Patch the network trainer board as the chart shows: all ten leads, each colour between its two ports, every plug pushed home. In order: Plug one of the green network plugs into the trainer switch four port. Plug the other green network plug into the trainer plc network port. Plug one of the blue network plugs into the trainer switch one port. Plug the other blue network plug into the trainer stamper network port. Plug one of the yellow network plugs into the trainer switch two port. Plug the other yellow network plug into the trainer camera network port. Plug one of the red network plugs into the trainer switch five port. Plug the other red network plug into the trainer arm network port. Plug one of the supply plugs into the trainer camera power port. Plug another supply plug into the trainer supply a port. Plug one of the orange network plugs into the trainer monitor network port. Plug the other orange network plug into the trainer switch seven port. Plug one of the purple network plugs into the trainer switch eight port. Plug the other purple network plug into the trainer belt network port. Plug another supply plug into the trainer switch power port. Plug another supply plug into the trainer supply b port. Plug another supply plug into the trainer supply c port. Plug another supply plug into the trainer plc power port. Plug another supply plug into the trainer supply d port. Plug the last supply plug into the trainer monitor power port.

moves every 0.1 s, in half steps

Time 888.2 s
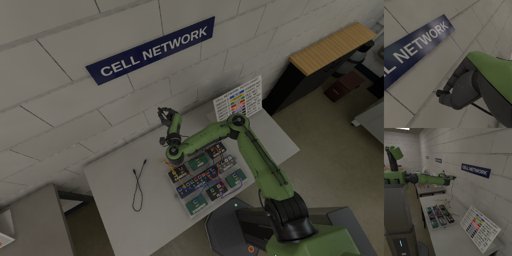C565 R470680355432524569569488572001t517534625i516557626m507544564r490543556e551672331

hold
hold
R500498498
hold
hold
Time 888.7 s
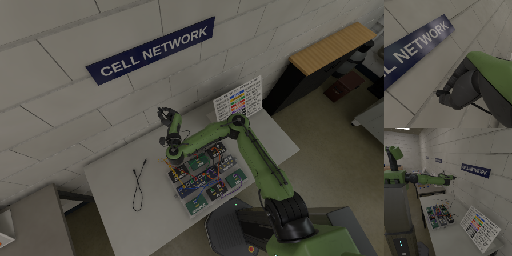C565 R470679354432524569569488572001t517534625i516557626m507544564r490543556e551672331

hold
hold
hold
hold
hold
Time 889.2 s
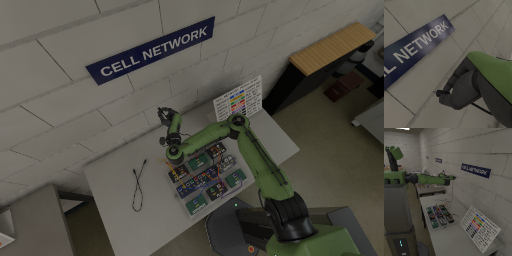C565 R470679354432524569569488572001t517534625i516557626m507544564r490543556e551672331

hold
Rt500509498
hold
hold
hold
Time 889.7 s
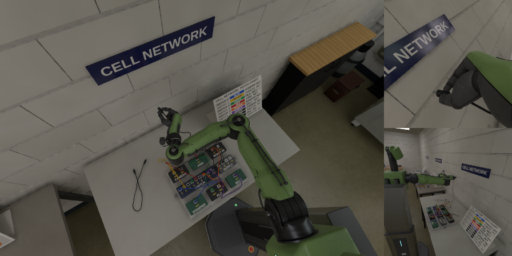C565 R470679354432524569569488572001t516534625i516557626m507544564r490543556e551672331

hold
hold
hold
hold
hold
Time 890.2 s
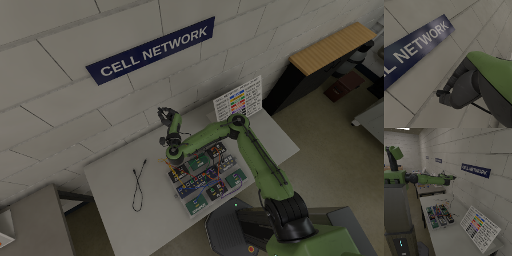C565 R470679354432524569569488572001t516534625i516557626m507544564r490543556e551672331

hold
hold
hold
hold
hold
